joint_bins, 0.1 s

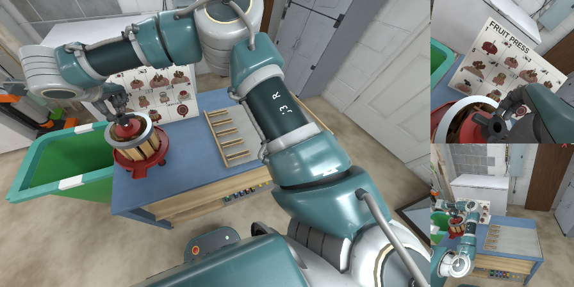R joints 112 -2 -104 83 75 -81 96, 562 172 252, 1 -1 -100, 99 -16 1, 33, tips 17 22 124, 23 70 126, 5 71 126, -10 43 56, -22 42 51. Torso joints 709. Base. Head -18 55. Camera 123 -23 590, 54 -18 -82, -32 -95 0

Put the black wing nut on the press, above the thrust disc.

128 133 128 134 121 128 130 126 128 129 128 128 128 128 129 128 128 128 126 131 129 126 130 128 128 128 128 128 128
